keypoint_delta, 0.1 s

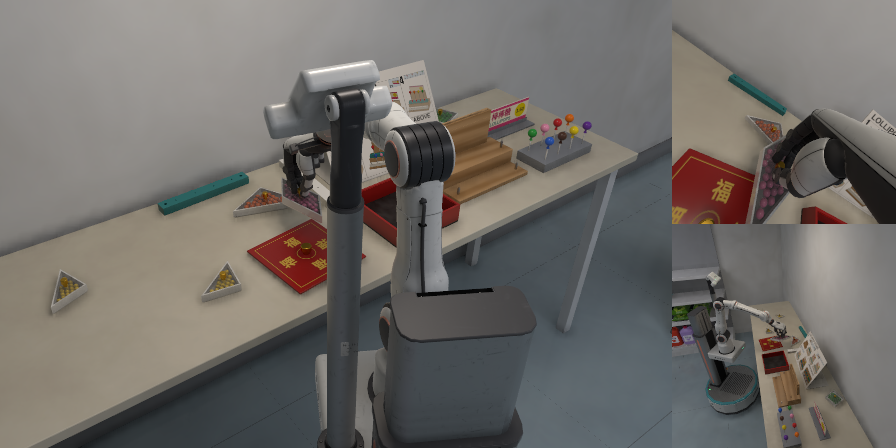R -82 914 1424, -2 100 1, -55 -2 83, 5, tips 21 52 176, 34 79 178, 9 78 178, -14 60 80, -31 59 72. Base. Camera 1045, 1 58 81, 100 -1 0

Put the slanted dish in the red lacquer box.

R552500515501501504503501494t501510497i499494498m500496498r500500500l501500500 B500500500
